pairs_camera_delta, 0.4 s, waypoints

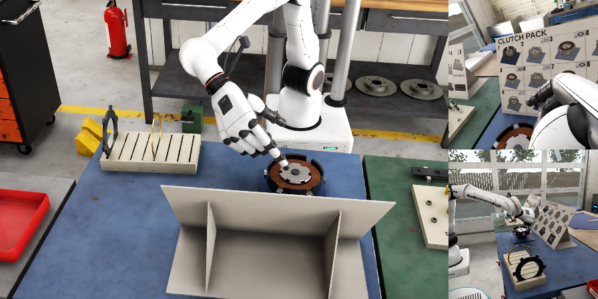R 139 -19 1158, 76 52 38, -5 64 -77, 99, tips 22 -16 175, 21 148 176, 9 62 107, -14 57 99, -30 54 90. Base. Camera 850, 1 -79 -61

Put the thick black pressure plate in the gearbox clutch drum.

position x=-29 y=-17 z=-13 rotation rx=+6.6 ry=+0.6 rz=+5.2 grip=-27 thumb thumb_x=+0 thumb_y=+20 thumb_z=+2 index index_x=+0 index_y=-17 index_z=+2 middle middle_x=+0 middle_y=+0 middle_z=-2 ring ring_x=-1 ring_y=+1 ring_z=-5 little little_x=+0 little_y=+1 little_z=-5 | base forward=+0 left=+0 turn_left=+0.0
